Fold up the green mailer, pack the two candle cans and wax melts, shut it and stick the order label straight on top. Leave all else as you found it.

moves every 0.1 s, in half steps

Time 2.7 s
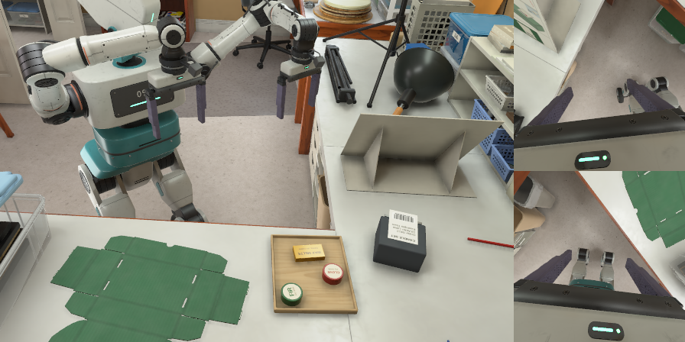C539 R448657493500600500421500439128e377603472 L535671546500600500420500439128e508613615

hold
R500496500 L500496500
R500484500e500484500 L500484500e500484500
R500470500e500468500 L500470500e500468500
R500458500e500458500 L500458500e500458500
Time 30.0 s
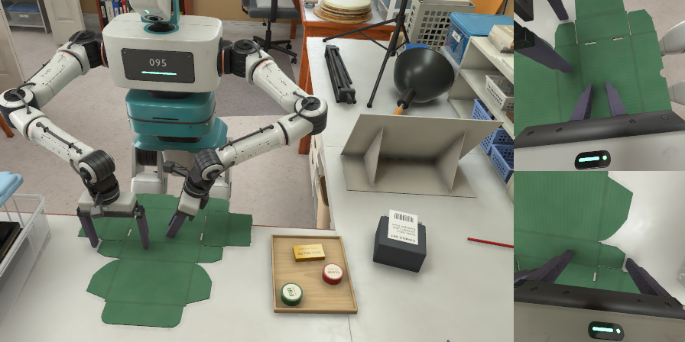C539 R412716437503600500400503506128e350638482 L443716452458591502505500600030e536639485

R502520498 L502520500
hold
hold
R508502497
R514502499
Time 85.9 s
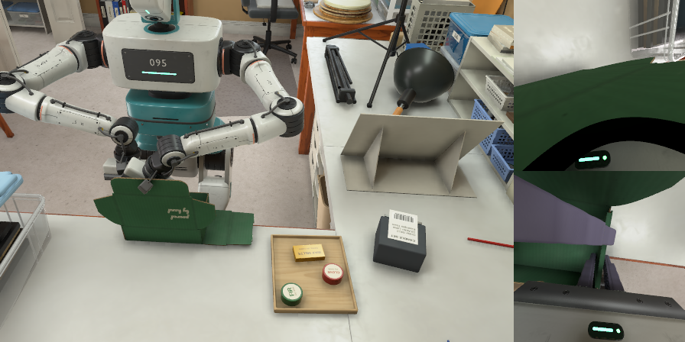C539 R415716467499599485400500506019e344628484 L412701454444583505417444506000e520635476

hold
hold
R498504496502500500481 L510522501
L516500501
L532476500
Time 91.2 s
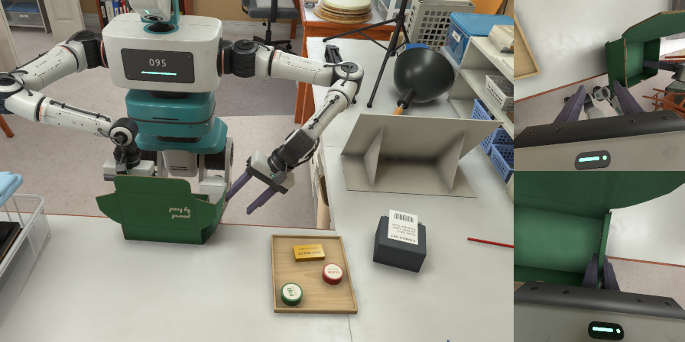C539 R415716467499599487400500507009e344628484 L488701464445583503417444505066e566632525

L452478501499500480500
L442486502
L436496502500500498496e481496455
L438508502
L442516504500498502480
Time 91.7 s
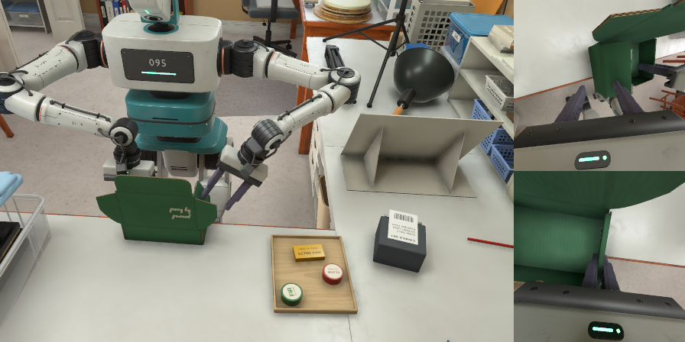C539 R415716467499599486400500506009e344628484 L474699464451587502413450505065e562631513

L448522505
L458526505
L470518502499502490500
L486512503500502474500
L494508500500500466500
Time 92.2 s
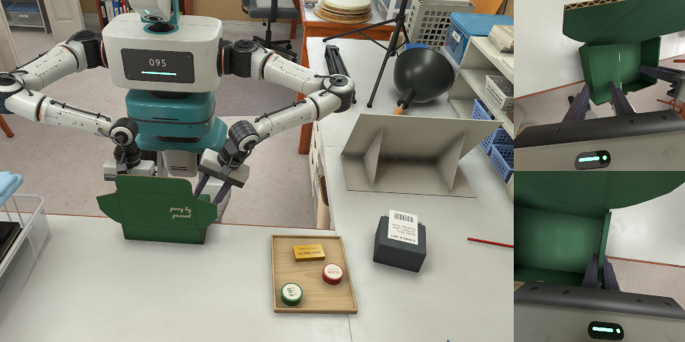C539 R415716467499599486400500506009e344628484 L464703465461592502408461505046e555632503

L496508500498500464500
L500512500498500466500
L500514500498500468500e448484447
L500514500498500468500e445482449
L500514500498500470500e445488453
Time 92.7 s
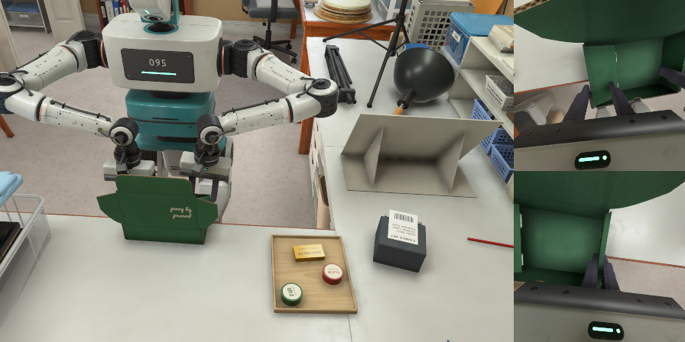C539 R415716467499599486400500506009e344628484 L463706465491600500401491505046e542628488

L500526500499500478500e454500465
L500538500499500486492e468508476
L500544502
L502540500500500498480
L504526500498500500500
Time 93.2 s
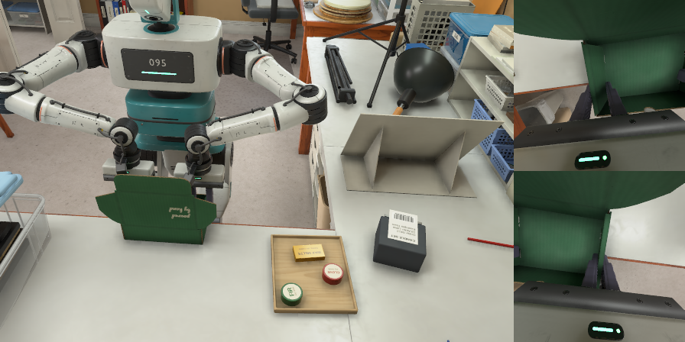C539 R414716467498599486400499506009e344628484 L464715465501600499400501505029e535629483

L500516502494500502484
L504510502490500501500
L510510501486500501490
L512512501486500499490
L514512501488498497490
